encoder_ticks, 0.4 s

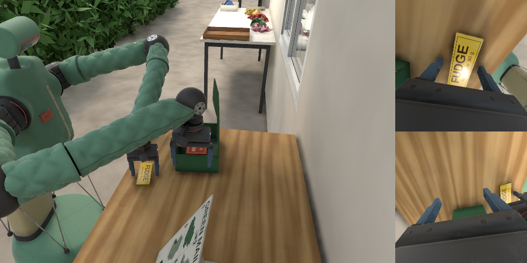R joints 109 55 -97 95 -79 98 -48, 807 -376 183, 0 0 -100, -100 2 0, 99. L joints 108 4 -106 102 105 -73 8, 612 -238 16, 0 0 -100, -100 -8 0, 82. Torso joints 463. Base. Camera 865 -1099 753, -5 85 -53, 100 5 0
3293,2670,947,3126,1153,3161,1497,99,3278,2096,842,3208,3239,1223,2137,82,463,0,0,2048

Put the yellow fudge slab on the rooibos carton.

3293,2670,947,3126,1153,3161,1497,99,3277,2095,842,3206,3240,1221,2137,40,463,0,0,2048
